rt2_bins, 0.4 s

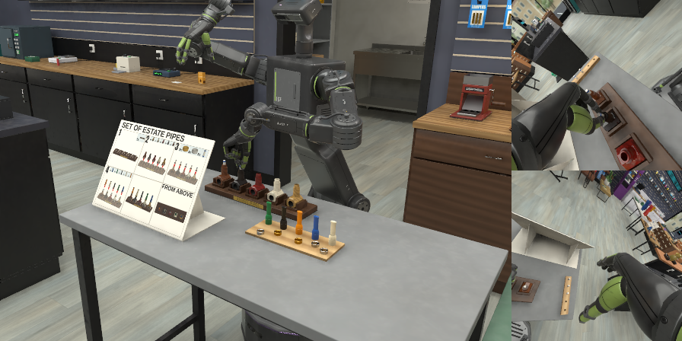R 408 -123 448, 0 0 -100, 100 0 0, 96, tips 15 -12 123, 21 106 124, 4 106 125, -13 107 122, -28 104 102. L 370 101 111, -1 3 -100, -17 99 3, 0, tips 15 -36 124, 16 -56 125, 7 -44 69, -10 -41 61, -21 -40 55. Base. Camera 1185 1418 642, -52 -78 -34, -83 55 1

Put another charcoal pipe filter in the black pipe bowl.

0 128 128 128 128 128 128 0 128 128 128 128 128 128 128 128 128 128 128 128 128 128 128 128 128 128 128 128 128 245 127 135 128 127 121 129 128 128 128 128 128 128 128 128 128 128 128 128
